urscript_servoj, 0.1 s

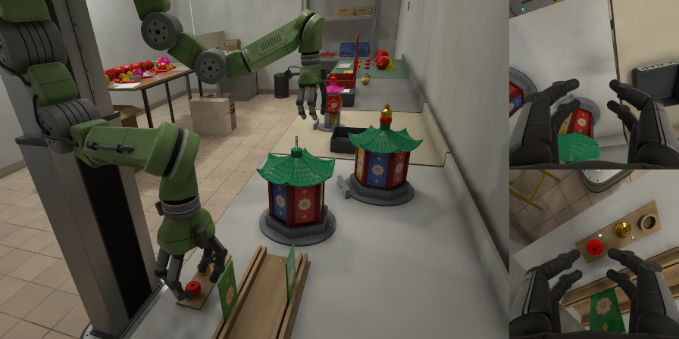R joints 17 -7 23 82 139 120 58, 432 -307 45, 0 0 -100, 45 89 0, 40, tips 18 -28 147, 18 28 147, -18 27 146, -18 -28 146. L joints 17 9 30 75 126 144 3, 534 325 181, 7 -2 -100, 26 97 0, 44, tips 18 30 147, 18 -30 146, -18 -30 147, -18 30 147. Torso joints 813. Base. Camera 704 -679 473, -32 84 -43, 94 33 -6
servoj([0.3024, -0.1216, 0.3961, 1.4235, 2.4221, 2.1013, 1.0185]) # right
rq_move(173) # right
set_thumb([0.018, -0.028, 0.147]) # right
set_index([0.018, 0.028, 0.147]) # right
set_middle([-0.018, 0.027, 0.146]) # right
set_ring([-0.018, -0.028, 0.146]) # right
servoj([0.2941, 0.1588, 0.5293, 1.3050, 2.1946, 2.5047, 0.0457]) # left
rq_move(167) # left
set_thumb([0.018, 0.030, 0.147]) # left
set_index([0.018, -0.030, 0.146]) # left
set_middle([-0.018, -0.030, 0.147]) # left
set_ring([-0.018, 0.030, 0.147]) # left
set_torso([0.813])
set_base([0.000, 0.000, 0.0000])

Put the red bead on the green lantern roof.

servoj([0.3015, -0.1078, 0.3738, 1.4072, 2.4435, 2.0638, 1.0408]) # right
rq_move(174) # right
set_middle([-0.018, 0.028, 0.146]) # right
set_ring([-0.018, -0.027, 0.146]) # right
rq_move(166) # left
set_middle([-0.018, -0.030, 0.146]) # left
set_base([0.000, 0.000, 0.0001])
